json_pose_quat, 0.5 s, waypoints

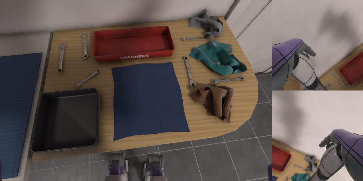R 494 -205 505, 0 0 -100, 100 0 0, 71, tips 15 -12 123, 16 104 124, 6 44 81, -10 40 74. L 471 185 521, 0 0 -100, -100 0 0, 72, tips 15 12 123, 15 -106 124, 6 -43 74, -10 -40 66. Base. Head 0 66. Camera 159 0 495, 41 0 -91, 0 -100 0
{"right": {"position": [0.494, -0.205, 0.505], "rotation": [0.001, -0.707, -0.707, 0.000], "gripper": 0.071, "thumb": [0.015, -0.012, 0.123], "index": [0.016, 0.104, 0.124], "middle": [0.006, 0.044, 0.081], "ring": [-0.010, 0.040, 0.074]}, "left": {"position": [0.471, 0.185, 0.521], "rotation": [0.001, 0.707, -0.707, -0.001], "gripper": 0.072, "thumb": [0.015, 0.012, 0.123], "index": [0.015, -0.106, 0.124], "middle": [0.006, -0.043, 0.074], "ring": [-0.010, -0.040, 0.066]}, "base": [0.000, 0.000, 0.000], "head": [-0.001, 1.153]}

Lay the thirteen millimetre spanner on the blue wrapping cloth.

{"right": {"position": [0.493, -0.207, 0.501], "rotation": [0.000, -0.707, -0.707, 0.000], "gripper": 0.057, "thumb": [0.015, -0.001, 0.124], "index": [0.015, 0.094, 0.125], "middle": [0.006, 0.043, 0.074], "ring": [-0.010, 0.040, 0.066]}, "left": {"position": [0.469, 0.183, 0.505], "rotation": [0.001, 0.707, -0.707, 0.000], "gripper": 0.058, "thumb": [0.015, 0.001, 0.125], "index": [0.015, -0.095, 0.126], "ring": [-0.010, -0.040, 0.067]}, "head": [-0.001, 1.150]}
